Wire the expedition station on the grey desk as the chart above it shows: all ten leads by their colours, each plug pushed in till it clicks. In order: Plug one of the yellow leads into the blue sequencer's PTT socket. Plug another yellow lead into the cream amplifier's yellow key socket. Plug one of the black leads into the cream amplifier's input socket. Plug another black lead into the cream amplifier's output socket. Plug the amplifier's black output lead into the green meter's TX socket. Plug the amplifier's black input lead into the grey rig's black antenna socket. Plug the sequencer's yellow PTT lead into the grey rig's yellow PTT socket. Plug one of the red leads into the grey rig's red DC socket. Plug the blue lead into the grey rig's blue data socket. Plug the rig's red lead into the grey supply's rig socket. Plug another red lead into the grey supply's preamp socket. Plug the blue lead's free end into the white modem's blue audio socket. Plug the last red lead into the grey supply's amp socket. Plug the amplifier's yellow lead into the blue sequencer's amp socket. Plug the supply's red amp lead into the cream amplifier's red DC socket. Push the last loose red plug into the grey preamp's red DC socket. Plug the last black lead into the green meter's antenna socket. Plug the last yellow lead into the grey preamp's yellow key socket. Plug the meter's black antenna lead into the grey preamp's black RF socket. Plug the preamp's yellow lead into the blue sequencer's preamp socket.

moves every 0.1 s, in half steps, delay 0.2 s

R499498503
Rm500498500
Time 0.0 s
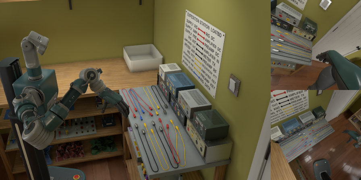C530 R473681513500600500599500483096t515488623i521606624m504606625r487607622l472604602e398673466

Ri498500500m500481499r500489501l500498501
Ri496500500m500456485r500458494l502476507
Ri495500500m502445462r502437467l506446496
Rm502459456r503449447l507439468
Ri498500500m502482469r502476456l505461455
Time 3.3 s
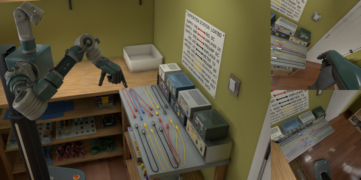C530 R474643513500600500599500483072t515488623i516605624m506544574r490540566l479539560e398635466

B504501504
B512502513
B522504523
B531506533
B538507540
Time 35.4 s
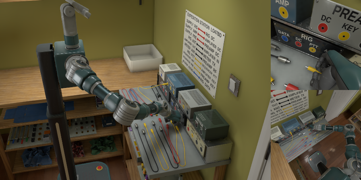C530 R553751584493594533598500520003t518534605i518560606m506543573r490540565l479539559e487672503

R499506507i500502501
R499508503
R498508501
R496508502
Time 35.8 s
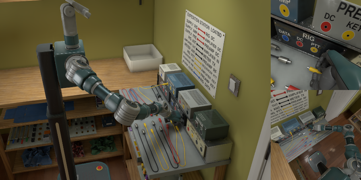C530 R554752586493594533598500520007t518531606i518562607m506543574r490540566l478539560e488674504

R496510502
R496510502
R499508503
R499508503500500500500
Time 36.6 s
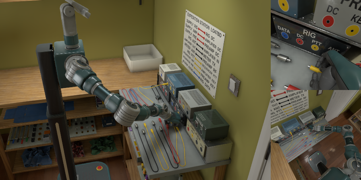C530 R554756586493594533598500520007t518531606i518562607m506543574r490540566l478539560e488676506

hold
hold
hold
R496500500496500500500
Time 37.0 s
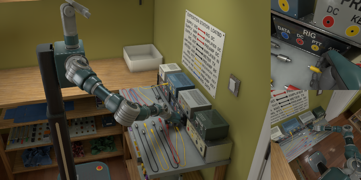C530 R554756586493594533598500520007t518531607i518562608m507543574r490540566l479539560e488676505

R496498500486500498500
R496498502480500496500i500501500
R497502503488500497500
R499506503
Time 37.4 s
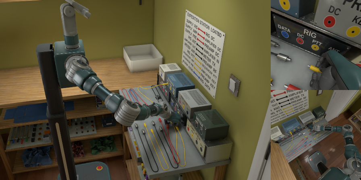C530 R554756586494596528598501520007t518531607i518563608m507543574r490540566l479539560e488675506

R498508501
R498498501i499500500
Rt499500500
hold
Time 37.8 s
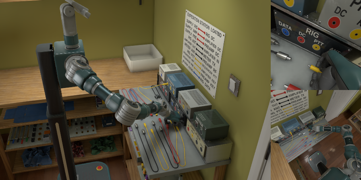C530 R554756586495597523598500520007t518531606i518563608m507543574r490540566l479539560e489676507

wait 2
Ri500499500
R496500502
R496502502
R496504502t500505500i500495500
hold
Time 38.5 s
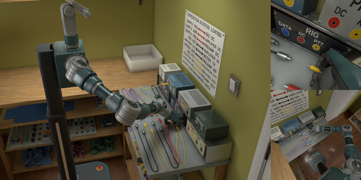C530 R554756586495597523598500520007t517531606i518562608m507543574r490540566l479539560e489676507

Ri501495500
Rt501500499i501498499
Rt501509495i502490494m500500498r500500498l500500498
Rt502517490i503483489m500500497r500500497
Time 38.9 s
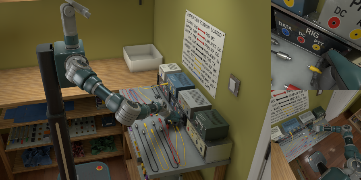C530 R554756586495597523598500520002t517534606i518559608m507543574r490540566l479539560e489676507

R496500502t503520488i504482488m500500497l500500497
R498494501t503520488i504481488m500500497r500500497
R497486497500502500500t503519489i504482489m500500497r500500497l501501497
R493476490501508502500t502514492i503486492m500500497r500500497
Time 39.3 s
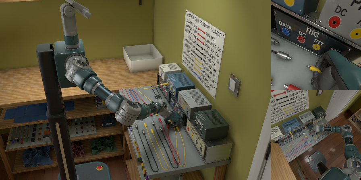C530 R554756586495597523598501520000t518536605i519557606m507543571r490540563l479539557e489676507

R488468477502520505500t501510495i502490495m500500497r500500497l500501498
R480466461504532509500t501508496i502491496m500500497r500500497l500500498
R474468446505544511500m500500497l500500498
R471470434506554513500t502510495i502490494m500500497r500501498l500501498
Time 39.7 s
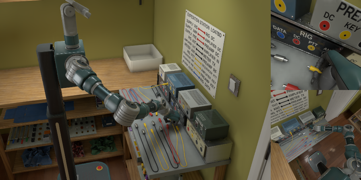C530 R552751582495597525600503509000t517536605i519557607m507544567r491540560l479540554e487674504

R474474428507558515500t502512494i502488493e470480463
R484480426507560516500t502514492i502486491m500501498r499501499l500501499e475478469
R497488425507562516500t503517491i502484490r499501499l500501499e481484478
R505494423507562516500t503519489i503483488m500501499
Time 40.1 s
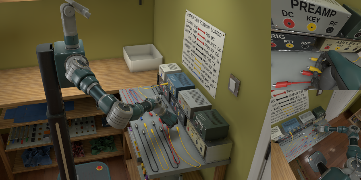C530 R547744567497595532594513469000t517536605i520557607m507544564r491541557l479541552e480671495

R512498424507560516500t503520487i504481487r500502499
R515502430507560516500t503519489i504482488
R517504440507560516500t502515492i503486491m500501499r500501499l500500499
R518506452505558515500t502510495i502490494m500501498r500501498
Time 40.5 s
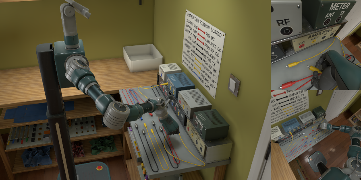C530 R549743550502592539568527432000t517536605i519557607m507545563r490542556l478542551e476668491

R519510465504552514500t502508496i502491495r500501499
R520512476505542511500m500499500e520508520
R516512486503530507500m500500501e519504518
R512506492502516504500
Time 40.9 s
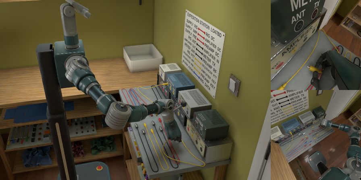C530 R554745540509591541531536412001t518535606i520557607m507546561r490543555l478542550e478670493

R506502499500506500500
hold
R499500503498500501500
hold
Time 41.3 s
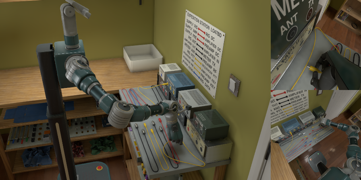C530 R556747539511590541520538410001t518535606i519557607m507546562r490543555l478542550e481670496

hold
hold
R503498503501502497500
R513496505501504497500
R524496509501506497500
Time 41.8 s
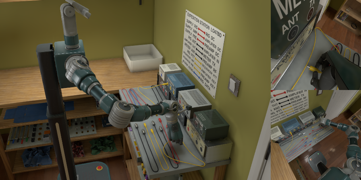C530 R557747539511591541520538410001t518535606i519557607m507546562r490543555l478542550e481670496

R530496513501506497500
R526496510498506496500
R517496508498506496500
R506496504
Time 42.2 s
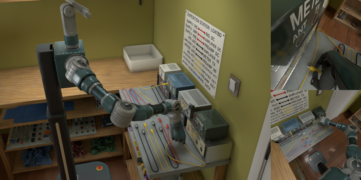C530 R562747540514590541517539409001t518535606i519557607m507546562r490543555l478542550e484672499

R501498502
hold
hold
R509498505
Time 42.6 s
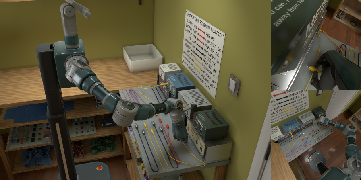C530 R565747541516590540516538409001t518535606i519557607m507546562r490543555l478542550e485672501

R519498507
R521498508501500502500
R519498509
R513496505
